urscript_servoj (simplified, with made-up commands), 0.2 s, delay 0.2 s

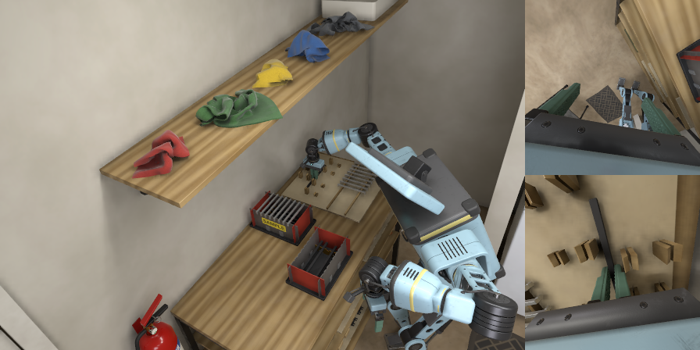R joints 94 92 -89 75 -84 72 -67, 345 -704 846, -1 0 -100, 76 -66 -1, 10. L joints 8 122 32 127 121 -81 48, 365 318 1085, 0 0 -100, 0 -100 0, 110. Torso joints 421. Base. Camera 643 1025 2275, 0 -79 -62, -98 11 -14
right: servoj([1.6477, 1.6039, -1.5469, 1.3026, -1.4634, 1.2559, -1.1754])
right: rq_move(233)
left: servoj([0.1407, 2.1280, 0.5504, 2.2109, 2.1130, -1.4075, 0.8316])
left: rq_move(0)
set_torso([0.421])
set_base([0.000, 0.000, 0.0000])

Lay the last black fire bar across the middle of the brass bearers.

right: servoj([1.6666, 1.6222, -1.5113, 1.3233, -1.4802, 1.3077, -1.1672])
right: rq_move(254)
left: servoj([0.1424, 2.1256, 0.5492, 2.2119, 2.1121, -1.4087, 0.8312])
set_base([0.000, 0.000, 0.0005])
